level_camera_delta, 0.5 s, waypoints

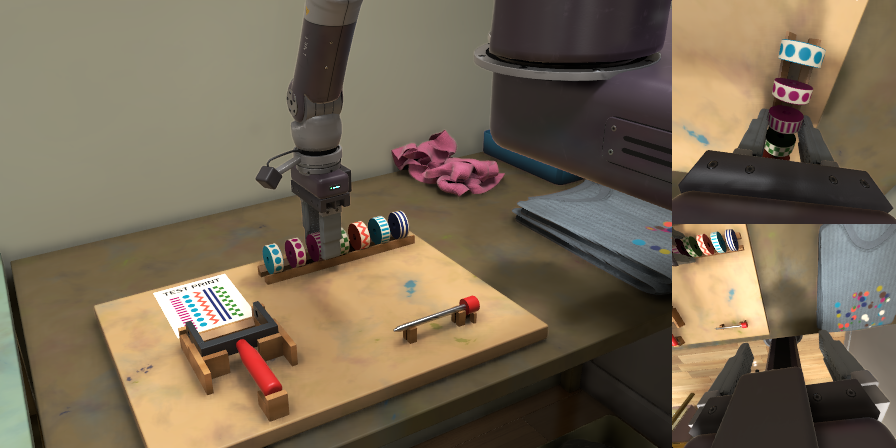R 262 215 890, 0 100 0, 86 0 51, 94. L -40 472 936, 0 100 0, -49 0 87, 42. Base. Camera 529, -2 43 90, 100 4 0

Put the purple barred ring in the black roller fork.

R500500500500500500500 L500481500500500500490 B500500500
